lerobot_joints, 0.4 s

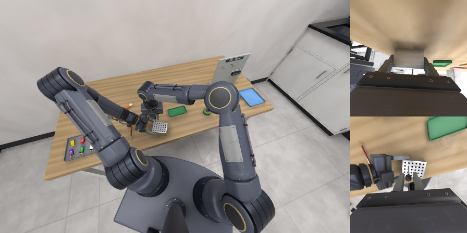R joints -39 70 32 69 -44 71 -121, 361 239 141, 0 0 -100, 36 -93 0, 24. L joints 47 41 4 115 35 44 -155, 344 251 31, 14 -74 -65, 98 19 0, 75. Torso joints 538. Camera 40 22 738, 52 15 -84, 28 -96 0
{"right_j1.pos": -38.5, "right_j2.pos": 70.3, "right_j3.pos": 32.5, "right_j4.pos": 68.9, "right_j5.pos": -44.3, "right_j6.pos": 71.4, "right_j7.pos": -121.1, "right_grip.pos": 22, "left_j1.pos": 46.7, "left_j2.pos": 41.1, "left_j3.pos": 3.9, "left_j4.pos": 115.4, "left_j5.pos": 35.5, "left_j6.pos": 43.6, "left_j7.pos": -154.7, "left_grip.pos": 68, "t1.pos": 538.1}

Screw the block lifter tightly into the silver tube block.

{"right_j1.pos": -37.9, "right_j2.pos": 70.8, "right_j3.pos": 34.1, "right_j4.pos": 68.7, "right_j5.pos": -45.9, "right_j6.pos": 72.1, "right_j7.pos": -130.7, "right_grip.pos": 22, "left_j1.pos": 46.6, "left_j2.pos": 41.2, "left_j3.pos": 3.9, "left_j4.pos": 115.4, "left_j5.pos": 35.4, "left_j6.pos": 43.5, "left_j7.pos": -154.6, "left_grip.pos": 59, "t1.pos": 538.0}
